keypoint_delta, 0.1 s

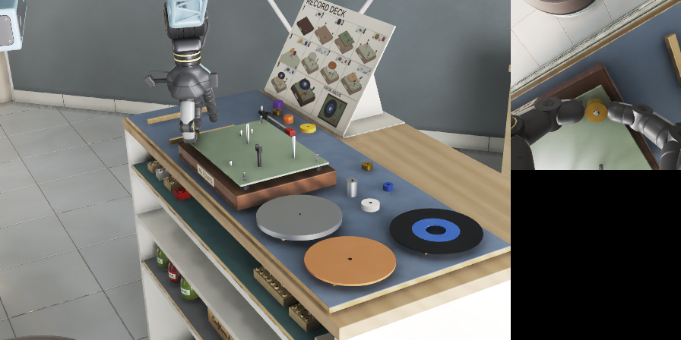R -171 720 1736, 1 100 0, 10 0 100, 23, tips 0 -25 157, 30 110 168, 0 22 160, -30 110 168. Base. Camera 795, -2 42 91, 100 4 0

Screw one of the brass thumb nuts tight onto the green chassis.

R500500500518500497483500503t500498500i500500500m500501500r500500500 B500500500
